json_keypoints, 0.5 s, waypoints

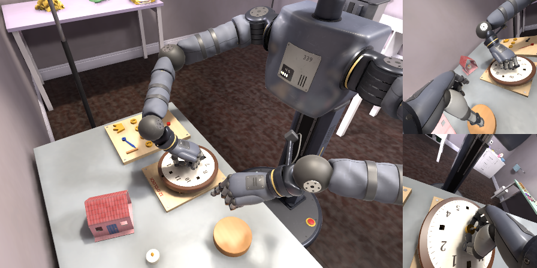R 474 -77 32, 0 0 -100, -89 46 0, 10, tips 17 29 106, 18 64 108, 7 44 70, -9 40 61, -21 39 55. L 487 161 155, -2 -27 -96, -79 59 -16, 64, tips 15 7 124, 15 -99 126, 6 -44 74, -10 -40 66, -22 -39 59. Base. Camera 787 428 726, -43 -60 -68, -82 57 1
{"right": {"points": [473.1, -76.9, 152.4, 486.8, -84.3, 32.5, 460.2, -70.5, 32.4], "thumb": [17.0, 28.7, 106.2], "index": [17.6, 63.6, 107.8], "middle": [6.7, 43.8, 69.8], "ring": [-9.5, 40.1, 61.4], "little": [-20.6, 39.1, 55.4]}, "left": {"points": [488.7, 194.1, 270.5, 453.7, 186.4, 148.5, 519.9, 136.5, 161.5], "thumb": [15.0, 7.4, 124.4], "index": [14.8, -99.0, 125.8], "middle": [6.1, -43.8, 74.3], "ring": [-10.2, -40.0, 65.9], "little": [-21.7, -39.4, 59.4]}, "base": [0.0, 0.0, 0.000]}

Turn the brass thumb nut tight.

{"right": {"points": [474.8, -80.3, 151.3, 475.6, -90.6, 31.4, 475.2, -70.6, 31.3], "thumb": [18.2, 35.2, 103.8], "index": [18.8, 55.1, 104.4], "middle": [6.7, 43.8, 65.7], "ring": [-10.4, 41.1, 56.9], "little": [-20.5, 39.7, 52.5]}, "left": {"points": [488.7, 194.1, 270.5, 453.6, 186.6, 148.5, 520.1, 136.4, 161.6], "thumb": [14.9, 7.6, 124.8], "index": [14.7, -101.2, 125.0], "middle": [6.1, -43.8, 74.2], "ring": [-10.2, -40.0, 65.8], "little": [-21.4, -39.5, 59.4]}}
